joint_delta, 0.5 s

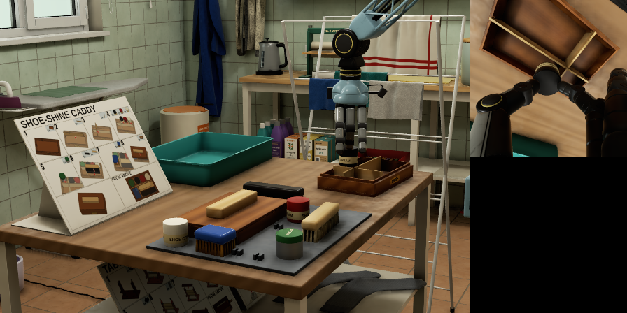R joints 54 37 36 103 -28 49 -122, 649 -297 985, 1 0 -100, -46 89 0, 28, tips 0 -27 175, 30 106 172, 0 25 178, -30 97 176. Torso joints 518. Base. Camera -200 1604 1408, 53 -82 -22, -84 -54 -2

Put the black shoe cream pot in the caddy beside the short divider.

R484529476512475457520486t500513496i500502498m500480493r500500500 B500500500
